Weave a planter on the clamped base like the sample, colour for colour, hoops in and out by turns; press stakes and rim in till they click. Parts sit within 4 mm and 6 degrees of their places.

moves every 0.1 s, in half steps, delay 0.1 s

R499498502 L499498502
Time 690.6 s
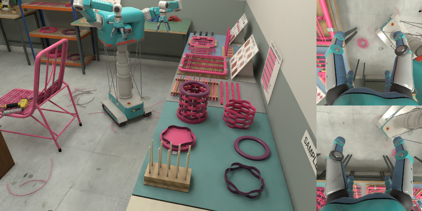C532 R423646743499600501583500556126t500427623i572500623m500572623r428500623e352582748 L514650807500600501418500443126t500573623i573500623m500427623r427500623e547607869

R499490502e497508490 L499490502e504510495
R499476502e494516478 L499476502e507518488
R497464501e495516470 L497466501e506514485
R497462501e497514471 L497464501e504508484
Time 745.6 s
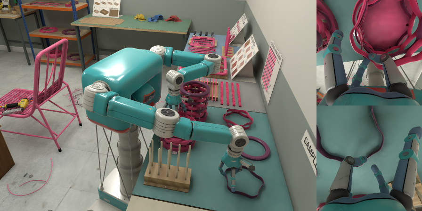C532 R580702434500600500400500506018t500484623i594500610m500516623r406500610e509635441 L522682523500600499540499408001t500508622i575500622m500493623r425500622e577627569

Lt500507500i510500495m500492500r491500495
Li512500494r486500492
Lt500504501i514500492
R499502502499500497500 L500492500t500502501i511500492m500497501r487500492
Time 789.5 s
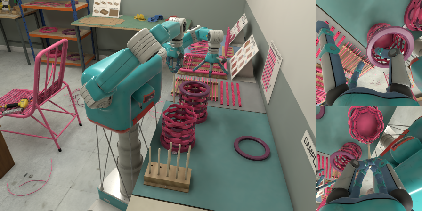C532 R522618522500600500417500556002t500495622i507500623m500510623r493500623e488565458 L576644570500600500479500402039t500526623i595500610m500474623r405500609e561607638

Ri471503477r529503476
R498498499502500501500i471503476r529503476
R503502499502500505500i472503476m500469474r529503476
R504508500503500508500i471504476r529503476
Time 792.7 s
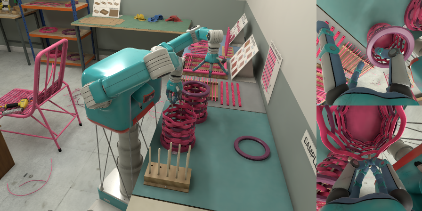C532 R522662522496600502417495556002t500495622i507500622m500510622r493500622e501581458 L577644570500600500479500402039t500526623i595500610m500474623r405500609e561607638

R496492499i472505478r529505476
R496502499i472505478r529505476
R498508499i472505477r529505476
R500512500i472505477r529505476
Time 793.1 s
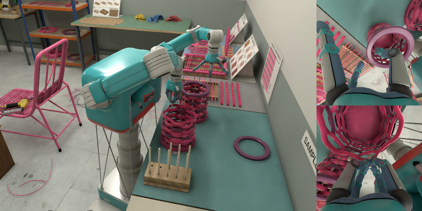C532 R522662521496600502417496556002t500495622i507500622m500510622r493500622e501581457 L576644570500600500479500402039t500526623i595500610m500474623r405500609e561607638

R500512500i472505477r529505476
R498510499i472505478r529505476
Ri472505478r529505476
R498510499i472505478r529505477
Ri472505478r529505477
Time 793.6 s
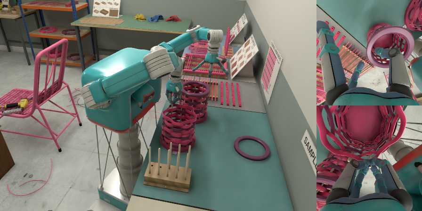C532 R522663521497600502417496556001t500495622i507500622m500510622r493500622e502581457 L576644570500600500479500402039t500526623i595500610m500474623r405500609e561607638

R498508499i472505478r529505477
R498498499i472505478r529505477
R498486499i472505478r529505477 L500498500
R500486500i472505478r529505476
R504492501t500513491i472505477r530505475
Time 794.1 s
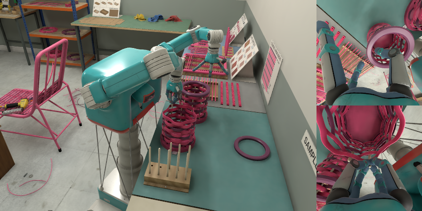C532 R522661521496600502417496556002t500495622i507500622m500510622r493500622e501581457 L577644570500600500479500402039t500526623i595500610m500474623r405500609e561607638

R502502501i472505477r529505475
R500508500i472505478r529505476
R500512500i472506478r529505476
R497512501i472506478r530505476
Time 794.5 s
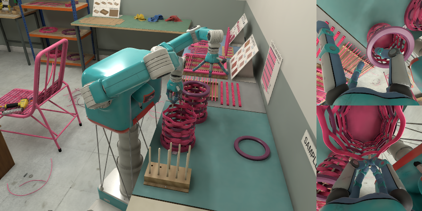C532 R523662521496600502417496556002t500494622i507500622m500510622r492500622e502582457 L577644570500600500479500402039t500526623i595500610m500474623r405500609e561607638

R497510501i472506478r530505476
Ri472506478r530505476
Ri472506478r530505476
Rt500513492i472506478r530505476
R496508499i472506478r530505475
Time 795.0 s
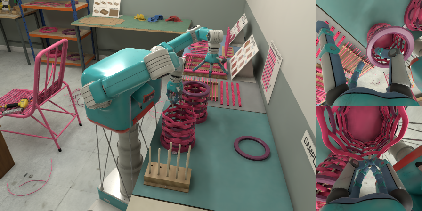C532 R523663522497600502417496556002t500494622i507500622m500509622r492500622e502582458 L576644570500600500479500402039t500526623i595500610m500474623r405500609e561607638

R496496499i472506478r530505475
R496486499i472506478r530505475
R493486501i472506478r530505475
R490492504i472506478m499469474r530505475
R491502505i472506478m499469474r530505475
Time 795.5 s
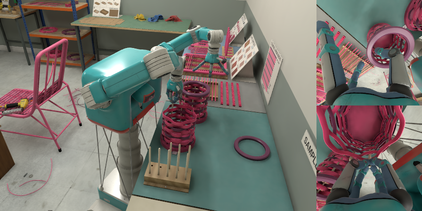C532 R522661521496600502417496556002t500494622i507500622m500509622r492500623e501581457 L577644570500600500479500402039t500526623i595500610m500474623r405500609e561607638

R497508503i472506478m499469474r530505475
R500512500i472506478m499469474r530505475
R500512500i472506478m499469474r530506475
R497510501i472506478m499469474r530506475
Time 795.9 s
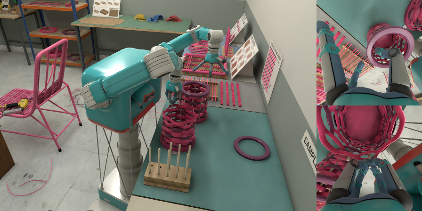C532 R522662522496600502417496556002t500494622i507500622m500509622r492500622e502581458 L577644570500600500479500402039t500526623i595500610m500474623r405500609e561607638

Ri472506478m499469474r530506475
R498510499i472506478m499469474r529506475
Ri472506478m499469474r529506475
R498508499i472506478m499469474r529506475
R498496499i472506478m499469474r529506476
R498486499i472506478m499469474r529506476
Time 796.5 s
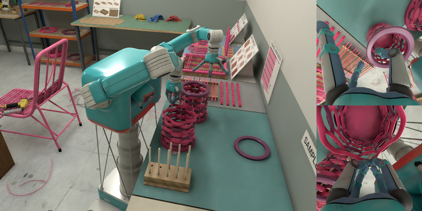C532 R522662522496600502417496556002t500494622i507500622m500509622r493500622e502581458 L576644570500600500479500402039t500526623i595500610m500474623r405500609e561607638

R504486501i472506478m499469474r529506476
R508492501i472506478m499469474r529506476
R506502502i472506478m499469474r530506476
R502508501i472506478m499469474r530506476
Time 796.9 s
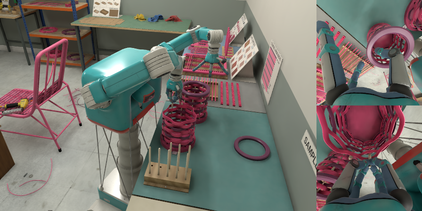C532 R523661522496600502417496556002t500494622i507500622m500509622r492500622e502581458 L576644570500600500479500402039t500526623i595500610m500474623r405500609e561607638

R500512500i472506478m499469474r530506476
R497512501i472506478m499469474r530506475
R497510501i472506478m499469474r530506475
Ri473506478m499469474r530506475
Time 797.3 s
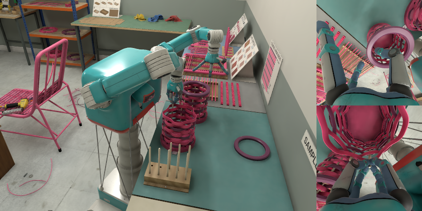C532 R523663522497600502417496556002t500494622i507500622m500509622r492500622e502582458 L576644570500600500479500402039t500526623i595500610m500474623r405500609e561607638

Ri472506478m499469474r530506475
Ri473506478m499469474r530506475
R496508499i473506478m499469474r530506475
R496496499i473506478m499469474r530506475
R496486499i473506478m499469474r530506475
R495486502i473506478m499469474r530506475
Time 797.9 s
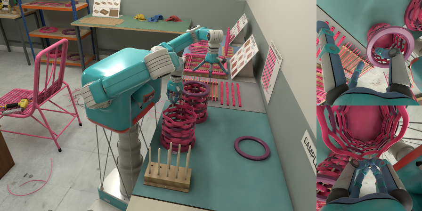C532 R523662522496600502417496556002t500494622i507500622m500509622r492500622e502581458 L577644570500600500479500402039t500526623i595500610m500474623r405500609e561608638

R494492504i473506478m499469474r530506475
R494502504i473506478m499469474r530506475
R497508501i473506478m499469474r530506475
R498512499i473506478m499469474r530506475
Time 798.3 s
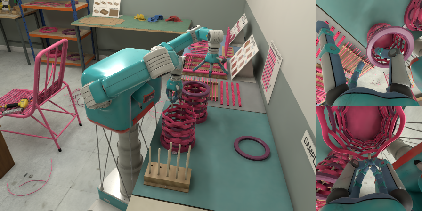C532 R522662523496600502417496556002t500494622i507500622m500509622r492500622e502581458 L577644570500600500479500402039t500526623i595500610m500474623r405500609e561607638

R497512501i473507478m499469474r530506475
R497510501i473507478m499469474r530506475
Ri473507479m499469474r530506475
Ri473507479m499469474r530506475
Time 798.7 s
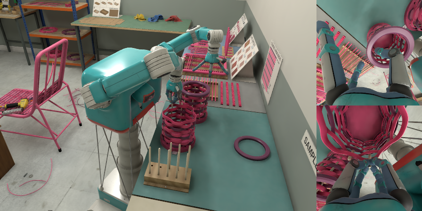C532 R523663523497600502417496556002t500495622i506500622m500509622r492500622e502582459 L576644570500600500479500402039t500526623i595500610m500474623r405500609e561607638

Ri473507479m499469474r530506475
R496508499i473507479m499469474r530506475
R496498499i473507479m499469474r530506475
R496490499i473507479m499469474r530506475
R498488499502500494500i473507479m499469474r530506475
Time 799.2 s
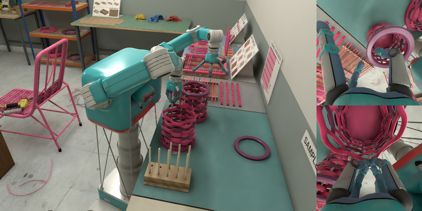C532 R522662522496600502417496556002t500494622i507500622m500509622r492500622e502581458 L577644570500600500479500402039t500526623i595500610m500474623r405500609e561608638

R497492501506500490500i473507479m499469474r530506475
R497496501i473507479m499469474r530506475
R500498500501500498500i473507479m499469474r530506475
Ri473507479m499469474r530506475
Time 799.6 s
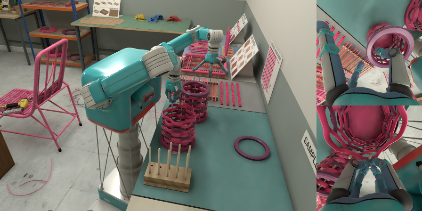C532 R522661522501600505417498556002t500494622i507500622m500509622r492500622e500580457 L576644570500600500479500402039t500526623i595500610m500474623r405500609e561607638

Ri473507479m499469474r530506475
Ri473507479m499469474r530506475
Ri473507479m499469474r530506475
R502498501i473507479m499469474r530507475
R502502501i473507479m499469474r530507475
R500508500i473507479m499469474r530507475
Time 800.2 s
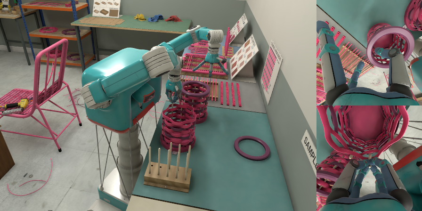C532 R523661522501600504417498556002t500494622i507500622m500509622r492500622e501580457 L577644570500600500479500402039t500526623i595500610m500474623r405500609e561607638

R497510501i473507479m499469474r530507475
R497510501t499512492i473507479m499469474r530507475
R498510499i473507479m499469474r530507475
R498510499i473507479m499469474r530507475
